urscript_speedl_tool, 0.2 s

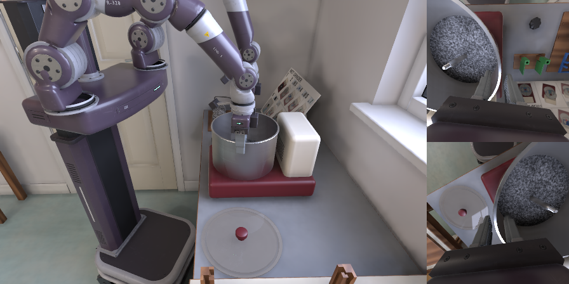R 77 418 632, 1 100 0, 23 -1 97, 29. L 122 405 852, 1 100 0, 19 0 98, 31. Base. Camera 628, -1 53 85, 100 2 0

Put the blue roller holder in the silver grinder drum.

speedl(in_tool([0.002, 0.000, -0.168, 0.00, 0.00, 0.00]), a=5) # right
rq_move(178) # right
speedl(in_tool([0.018, 0.097, -0.177, -0.02, -0.07, -0.06]), a=5) # left
rq_move(153) # left
set_base([0.000, 0.000, 0.00])
